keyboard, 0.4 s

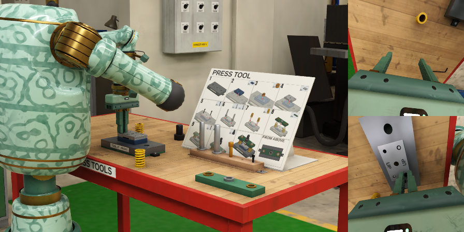R -175 370 1796, -1 100 -2, -73 -2 -69, 9. L -180 280 2082, 0 100 0, -73 0 -69, 72. Base. Camera 439, 0 18 98, 100 0 0

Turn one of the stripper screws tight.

R> k1 e51 l1 x9
